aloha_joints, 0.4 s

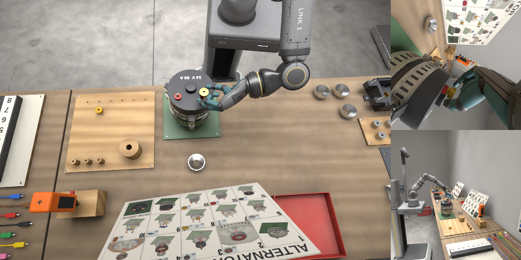R joints -18 32 -5 98 -74 77 52, 496 -95 187, -40 -84 -37, 90 -43 -1, 22, tips 12 15 104, 13 62 105, 5 37 60. Torso joints 569. Base. Camera 781 -99 674, -35 -2 -94, -9 100 1
[-0.319, 0.562, -0.095, 1.716, -1.290, 1.343, 0.906, 0.27, 0.012, 0.015, 0.104, 0.013, 0.062, 0.105, 0.005, 0.037, 0.060, 0.569, 0.000, 0.000, 0.000]

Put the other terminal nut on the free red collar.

[-0.319, 0.538, -0.095, 1.714, -1.287, 1.350, 0.880, 0.26, 0.013, 0.016, 0.104, 0.013, 0.063, 0.105, 0.006, 0.037, 0.062, 0.570, 0.000, 0.000, 0.000]
